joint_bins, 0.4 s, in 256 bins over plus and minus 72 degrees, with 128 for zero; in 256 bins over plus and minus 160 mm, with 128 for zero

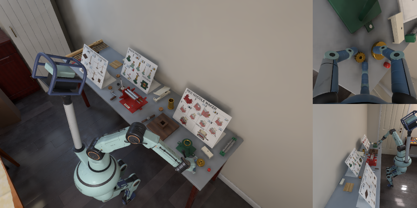R joints 59 38 89 61 44 -41, 405 -482 22, 57 -1 -82, 40 -87 29, 44, tips 0 -28 146, 27 15 146, -26 16 146. Torso joints 196. Base. Camera -186 -750 1396, 44 48 -76, 72 -69 -2

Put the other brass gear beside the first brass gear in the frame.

128 127 128 128 128 128 52 128 136 128 121 124 128 137 123 128 128 128 128 128
